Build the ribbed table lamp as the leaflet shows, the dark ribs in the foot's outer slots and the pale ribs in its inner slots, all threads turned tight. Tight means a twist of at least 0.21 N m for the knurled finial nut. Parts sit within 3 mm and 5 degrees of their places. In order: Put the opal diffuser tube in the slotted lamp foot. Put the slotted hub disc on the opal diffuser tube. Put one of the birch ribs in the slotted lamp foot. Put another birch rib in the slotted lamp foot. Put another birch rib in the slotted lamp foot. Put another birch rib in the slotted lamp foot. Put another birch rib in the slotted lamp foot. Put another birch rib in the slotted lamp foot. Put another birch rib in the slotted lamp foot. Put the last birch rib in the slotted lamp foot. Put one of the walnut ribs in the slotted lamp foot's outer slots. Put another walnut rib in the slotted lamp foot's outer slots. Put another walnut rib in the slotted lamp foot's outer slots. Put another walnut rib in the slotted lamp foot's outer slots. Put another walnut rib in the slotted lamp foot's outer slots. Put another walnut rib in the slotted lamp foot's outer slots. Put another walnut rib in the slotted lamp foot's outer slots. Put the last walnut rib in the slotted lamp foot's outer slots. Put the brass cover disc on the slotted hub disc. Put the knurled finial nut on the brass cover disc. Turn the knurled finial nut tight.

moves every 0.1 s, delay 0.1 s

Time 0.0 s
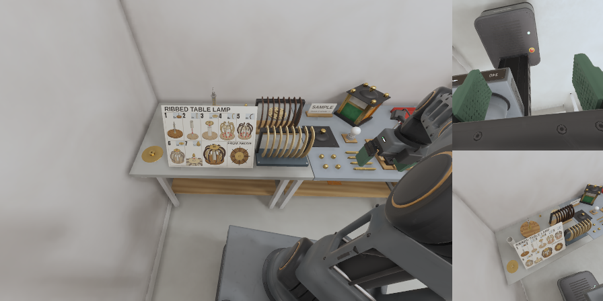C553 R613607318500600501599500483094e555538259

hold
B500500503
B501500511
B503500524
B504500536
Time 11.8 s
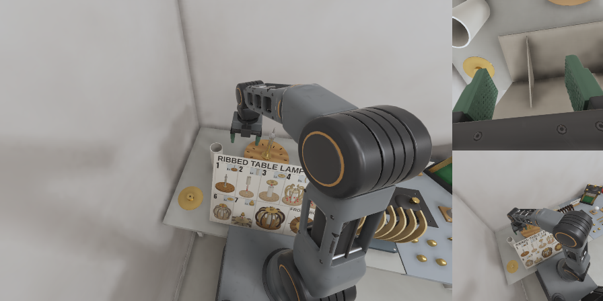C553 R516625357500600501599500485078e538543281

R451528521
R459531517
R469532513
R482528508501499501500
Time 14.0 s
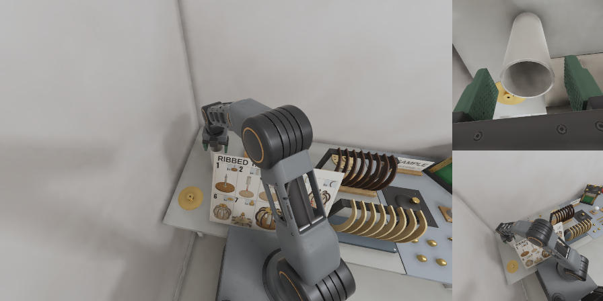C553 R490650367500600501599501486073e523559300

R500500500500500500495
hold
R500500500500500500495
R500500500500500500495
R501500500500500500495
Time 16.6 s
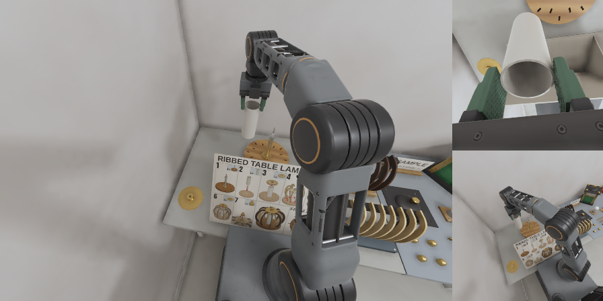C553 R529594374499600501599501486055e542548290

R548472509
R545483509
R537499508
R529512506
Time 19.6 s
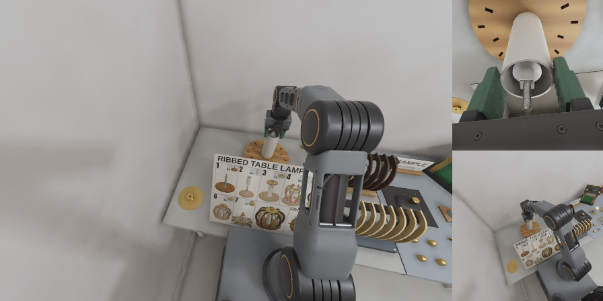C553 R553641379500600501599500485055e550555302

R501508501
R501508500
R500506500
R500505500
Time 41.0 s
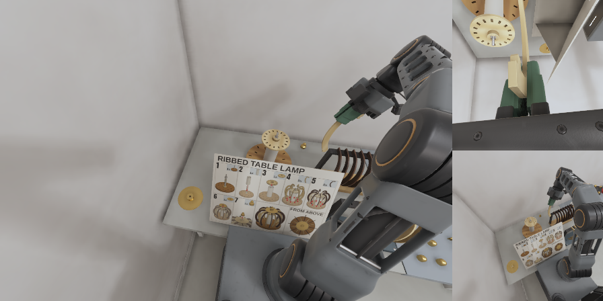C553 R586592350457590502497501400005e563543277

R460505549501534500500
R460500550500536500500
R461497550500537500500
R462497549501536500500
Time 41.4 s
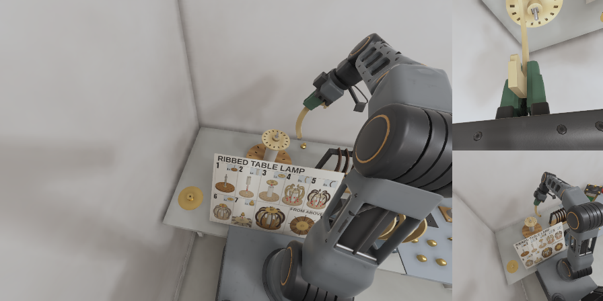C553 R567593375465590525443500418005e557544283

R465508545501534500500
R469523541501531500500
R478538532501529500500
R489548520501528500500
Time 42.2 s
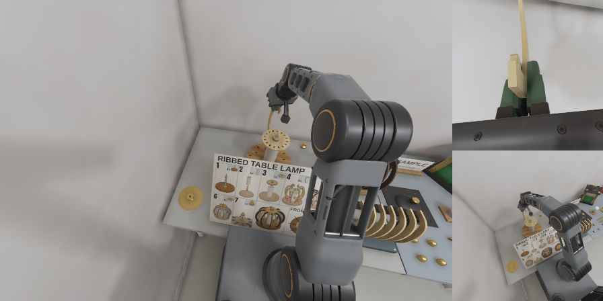C553 R552623397495590544401500488005e550551296

R501537499
R501523499
R500511499
hold
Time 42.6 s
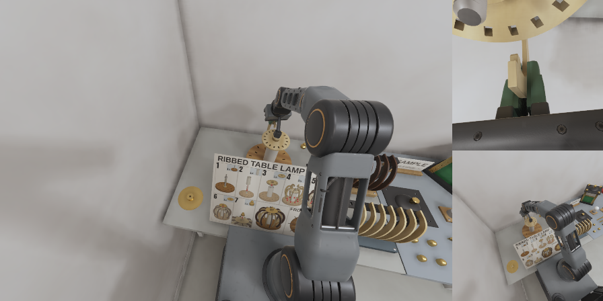C553 R553636397496590544400500492005e550554299

hold
hold
R501504500
R501508500
R500510500
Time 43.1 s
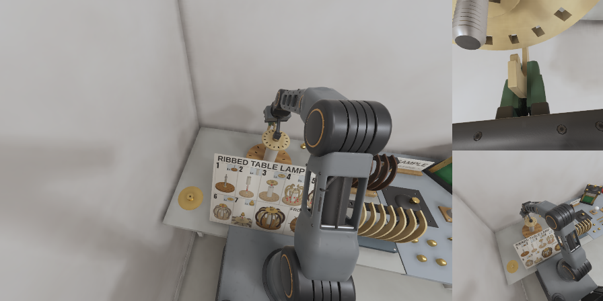C553 R553638397497590544400500492005e550554300

R500509500
R500509500
R500509500
R500506500
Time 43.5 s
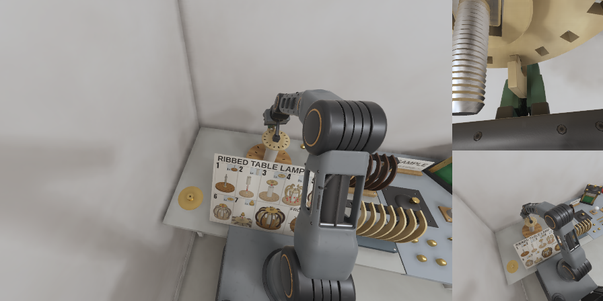C553 R553642397497590544400500492005e550556302

hold
hold
R500501500500500500510
hold
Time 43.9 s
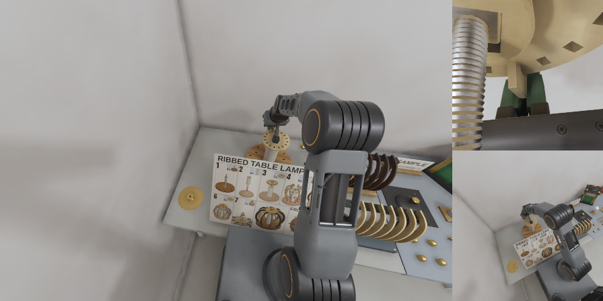C553 R553643397497590544400500492005e550556302

hold
hold
hold
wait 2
R500492500
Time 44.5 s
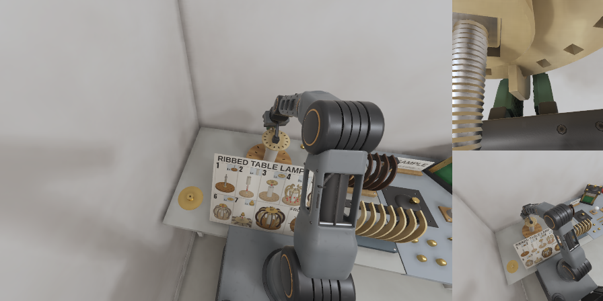C553 R553644397497590544400500492015e550556302

R500483500
R500473500
R501467499500499500500
R502463495499493500500
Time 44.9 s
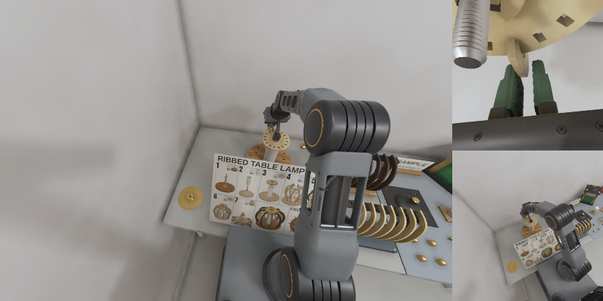C553 R553635397496590544400500492015e550553298

R504463490498486499500
R510466478497476499500
R516471465496468499500
R522476454497463499500
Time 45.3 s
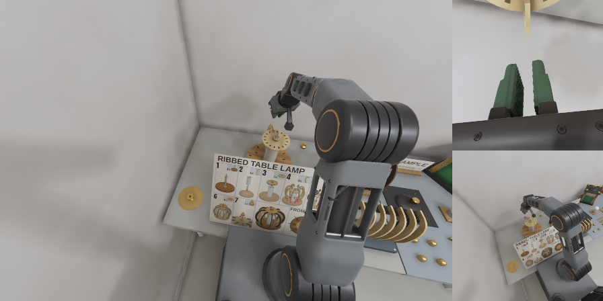C553 R556619389486591539406501465015e553547288

R524482448498461499500
R526487445498461499500
R528490443498461499500
R529494442498460499500
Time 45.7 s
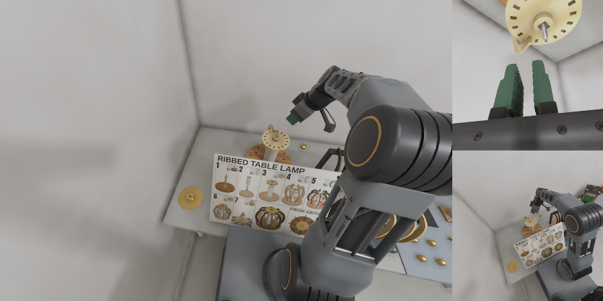C553 R567612367470593524441502419015e556542276

R529497441498460498500
R529499441499461498500
R530501440499461498500
R531504441499460498500
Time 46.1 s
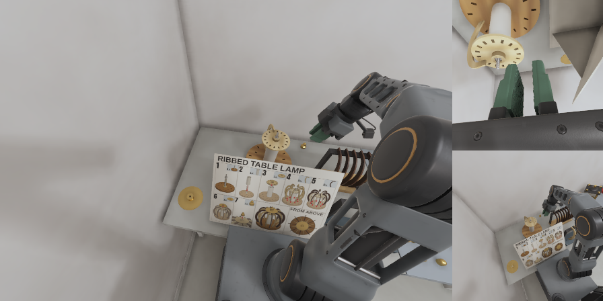C553 R580610341465594504496503400015e557539267

R531507442499460498500
R532509442499460498500
R531511442499461498500
R531514444500461498500
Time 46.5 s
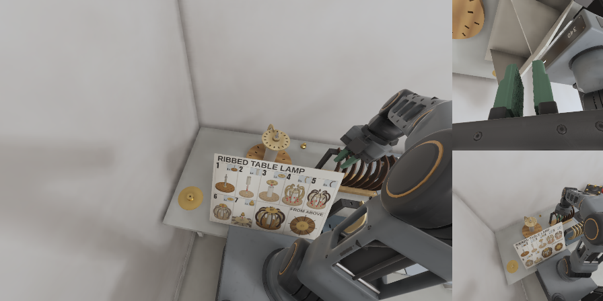C553 R593613316472595485553502415015e556538261

R530516447500461498500
R527522452501461498500
R524528460502464498500
R517533473502472497500
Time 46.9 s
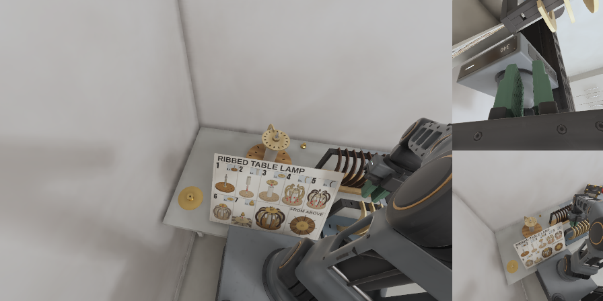C553 R604620296485596476588502452015e554537257

R510537485501481498500
R504538494500490499500
R501536498
R500527500500499499500
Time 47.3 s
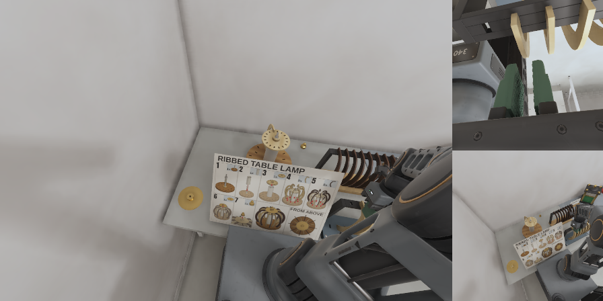C553 R609635288494597474598500481015e557538259

R500518500
R500509500
hold
hold
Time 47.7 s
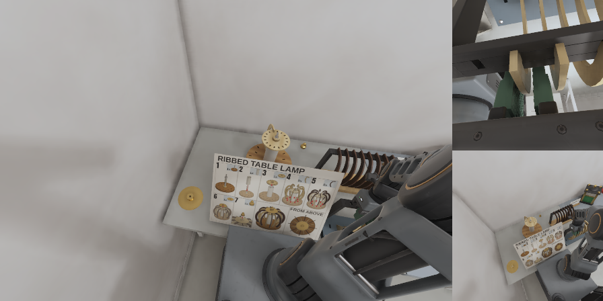C553 R609644288495597474598500482015e562539262

hold
R500500500500500500486
hold
hold
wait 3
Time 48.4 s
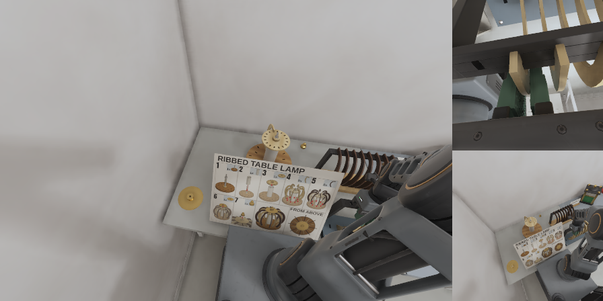C553 R609644288496597474598500481005e562539262

hold
hold
R500492500
R500479500
R500463500500503500500
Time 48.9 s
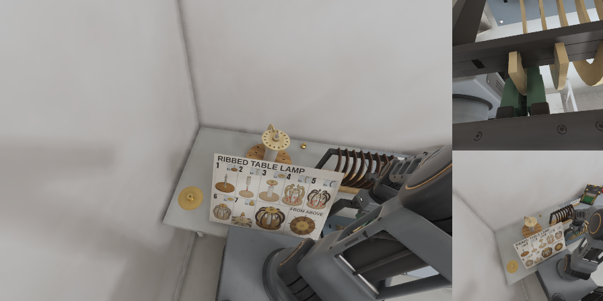C553 R609642288496597474598500481005e559539260

R499450499500507500500
R497442497500513500500
R495438497500520500500
R495439504500525501500
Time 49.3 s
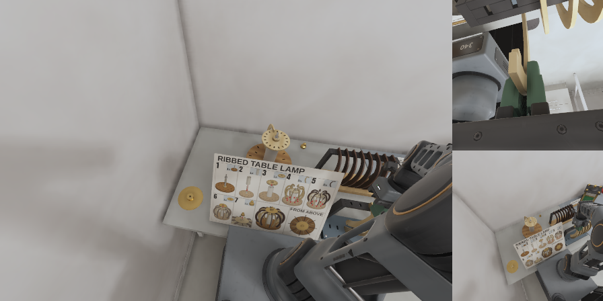C553 R608622287493597476596499471005e551537254

R495442514500527501500
R495450528499527501500
R493461544499526501500
R490474556500525501500
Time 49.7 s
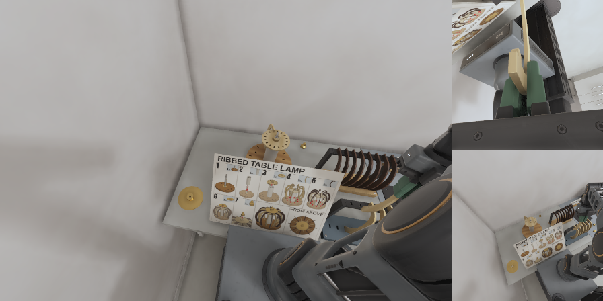C553 R606597293484597480578500437005e548537252

R485483561501524500500
R478490561501522500500
R471494559500521501500
R466497557500521501500
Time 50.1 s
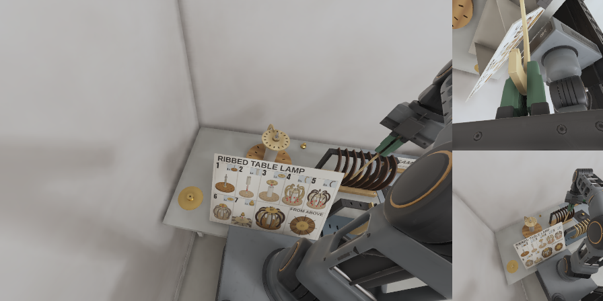C553 R599588318478597487551500414005e555538261

R462498555501522500500
R460498552501522500500
R457498551501521500500
R456500550501521501500
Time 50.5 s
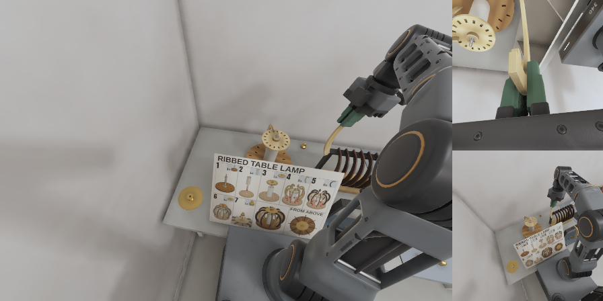C553 R581587344474597496517500402005e557540272

R455500549501521501500
R455500549501521500500
R455500548501520500500
R455505547501519501500
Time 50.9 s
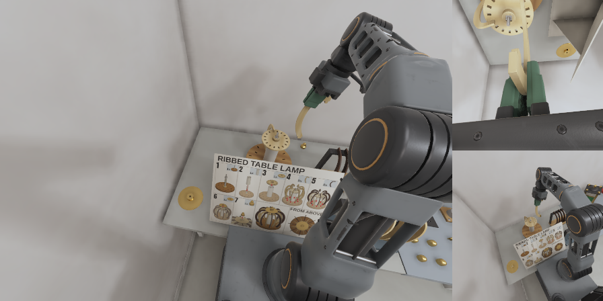C553 R562586365474596504487501401005e554544283

R457514545501519501500
R460525541501519500500
R464535535501519500500
R472545525501518501500
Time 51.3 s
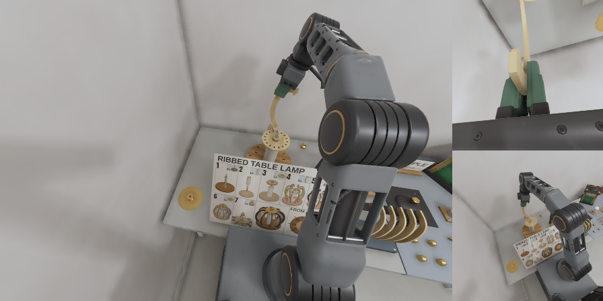C553 R546591382475596511463501407005e551549292

R482556513500517501500
R491562503500515500500
R496564497501512500500
R499558495501508500500
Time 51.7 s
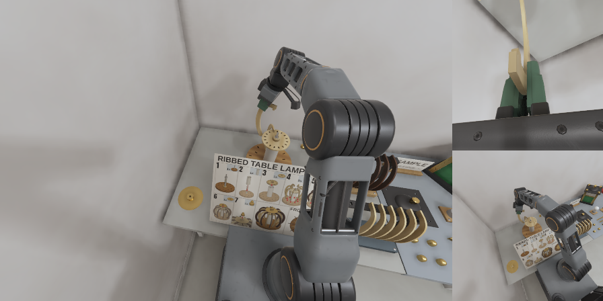C553 R537618388478596517439501421005e547552297

R501549497500504500500
R501535499
R501520500
R500509499
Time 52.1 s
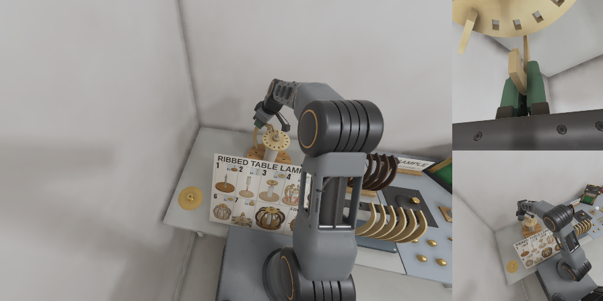C553 R537636387479596519435501424005e547555301

hold
hold
R500500500
hold
R500502500
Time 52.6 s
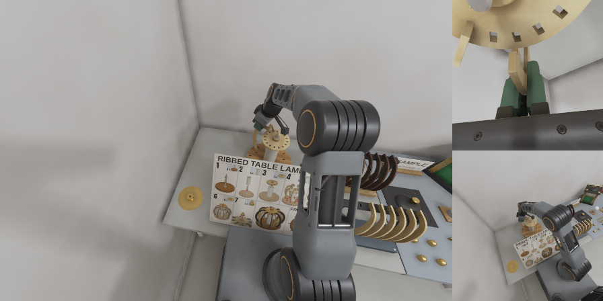C553 R537638387479596519435501424005e547555301

R500506500
R500509500
R500510500
R500510500
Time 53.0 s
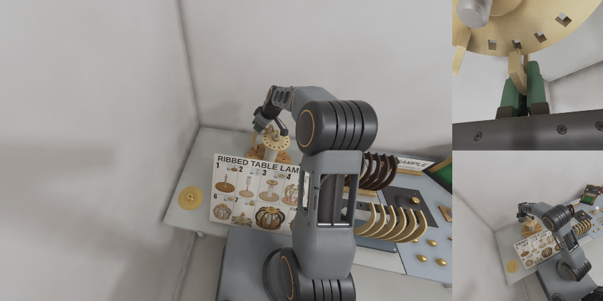C553 R537641387479596519435501424005e547556302

R500510500
R500507500
R500503500
hold
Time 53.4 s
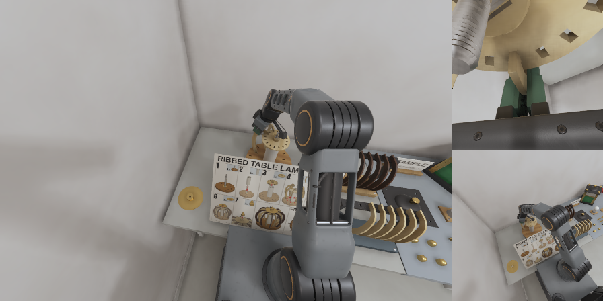C553 R537644388479596519435501424005e547557303

hold
R500502500500500500510
hold
hold
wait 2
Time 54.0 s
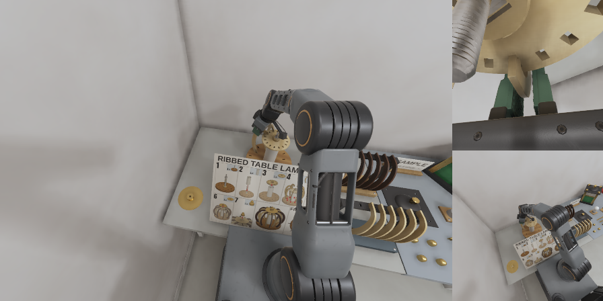C553 R537644387479596519435501424015e547557303

hold
R500492500
R500484500
R500475500
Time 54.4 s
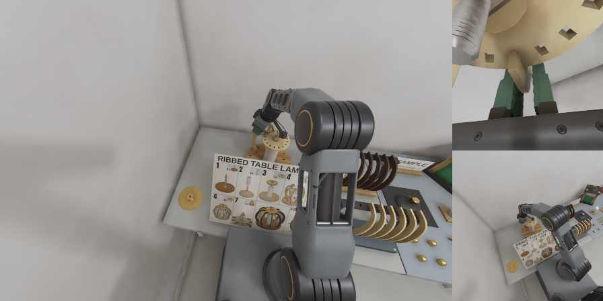C553 R537641387479596519435501424015e547556302

R501469499
R505466495500498500500
R511466488500496500500
R521469476500489500500
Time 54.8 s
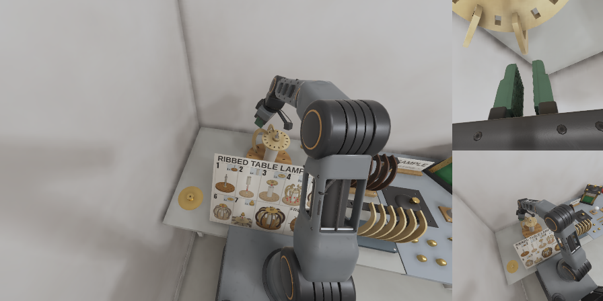C553 R539627385479596519437501422015e548551296

R530474464499483500500
R536481456499478500500
R538486452500475500500
R539490451500474500500
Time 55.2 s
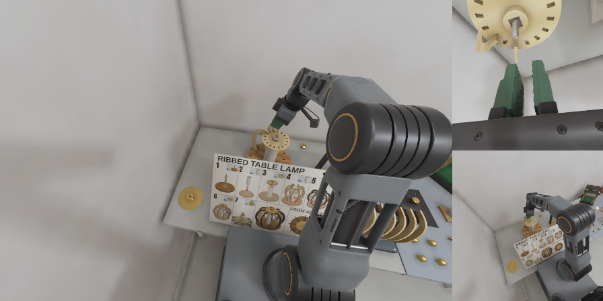C553 R554618367475596512464502407015e553543282

R539492451499472499500
R539494451499471499500
R539496450499469500500
R540497449499467500500
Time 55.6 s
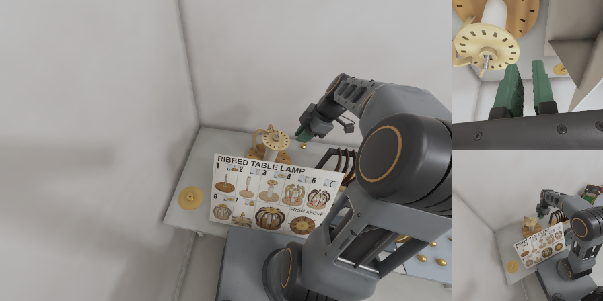C553 R569615348473596502501502400015e555540273

R540498449499466499500
R540499449499465499500
R540500449499465500500
R539502449499464500500
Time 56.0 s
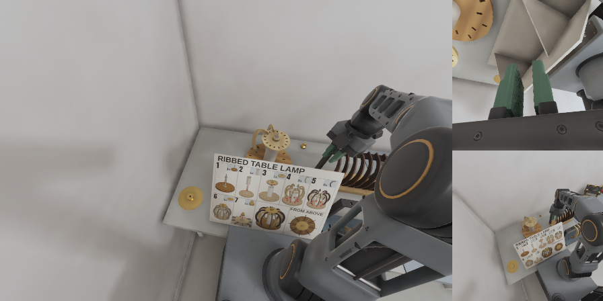C553 R588614323477597487555502417015e555538263

R540504448499464499500
R540507449499465499500
R539512451499466499500
R536521454499470499500
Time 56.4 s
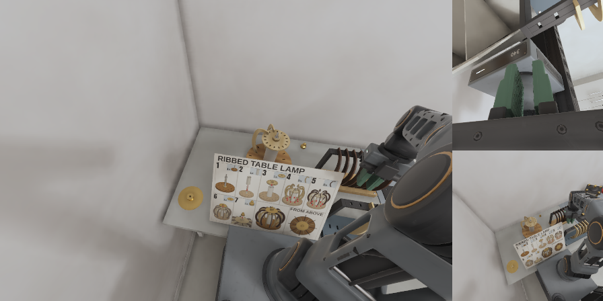C553 R606617301488597478590501456015e554538258

R531530459499475499500
R522535470499484499500
R513537482499492499500
R506537492500496499500
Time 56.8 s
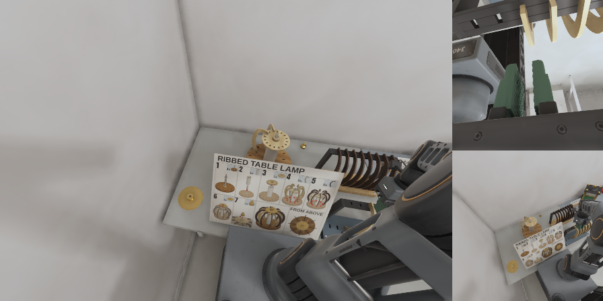C553 R616631287495597475598500480015e559538259

R502535498
R500528499
R500518500500500500500
R500509500
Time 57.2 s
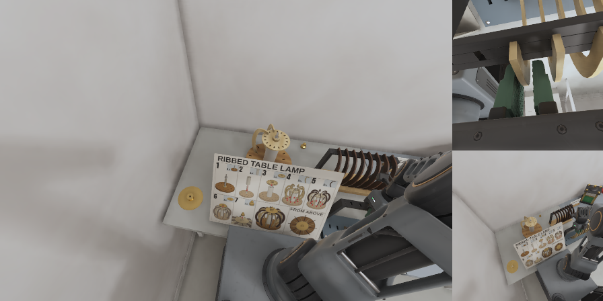C553 R616643287495597475598500481015e565540263

hold
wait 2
R500500500500500500486
hold
hold
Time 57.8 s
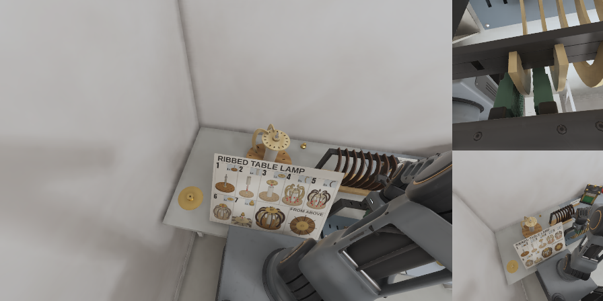C553 R616644287496597475598500481015e566540264

hold
hold
hold
R500494500
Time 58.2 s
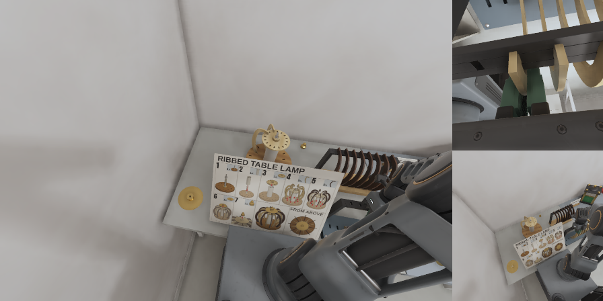C553 R616644287496597475598500481005e566540264

R500484500
R500471499500503500500
R500458497500508500500
R499449495500516500500
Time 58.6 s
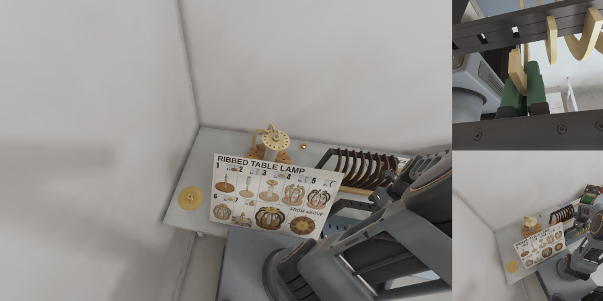C553 R616635286495597475597499478005e562539261

R497443493500525500500
R496442497500532501500
R495444504499534501500
R493453517499531501500
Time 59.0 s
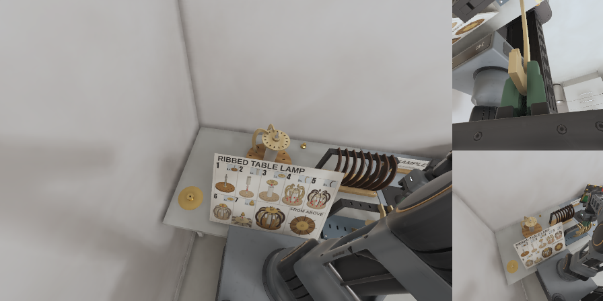C553 R614607285484597480578500437005e552537254

R490466531500525501500
R487479544500519501500
R485489554500514500500
R482497559500511500500
